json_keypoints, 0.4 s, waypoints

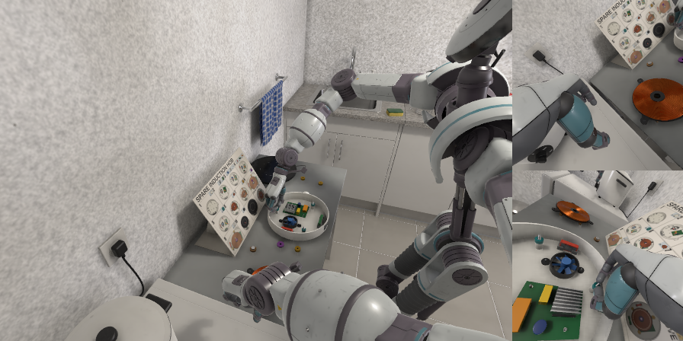R 611 -60 814, -3 6 -100, 33 94 4, 2, tips 24 40 133, 27 71 136, 9 55 84. L 522 501 954, 1 0 -100, -95 31 -1, 50, tips 21 -10 153, 21 -106 155, 8 -54 93. Base. Camera 301 879 1702, 33 -76 -56, -93 -37 -4
{"right": {"points": [614.3, -66.4, 933.5, 607.3, -70.1, 813.2, 614.5, -49.2, 814.2], "thumb": [24.1, 40.2, 133.1], "index": [27.1, 70.8, 135.6], "middle": [8.5, 54.8, 84.5]}, "left": {"points": [521.1, 500.6, 1074.5, 488.7, 511.3, 954.3, 554.9, 490.0, 954.7], "thumb": [21.2, -10.1, 153.0], "index": [21.0, -105.9, 154.5], "middle": [8.4, -54.4, 92.6]}, "base": [0.0, 0.0, 0.000]}

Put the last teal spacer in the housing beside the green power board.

{"right": {"points": [613.8, -66.5, 934.6, 606.9, -70.1, 814.3, 614.1, -49.3, 815.3], "thumb": [24.1, 39.2, 133.1], "index": [27.1, 69.8, 135.6], "middle": [8.6, 54.9, 84.6]}, "left": {"points": [520.9, 500.5, 1074.8, 488.6, 511.1, 954.6, 554.6, 489.9, 955.0], "thumb": [21.2, -10.4, 153.0], "index": [21.0, -106.1, 154.5], "middle": [8.4, -54.0, 91.8]}, "base": [-0.1, -0.1, 0.000]}
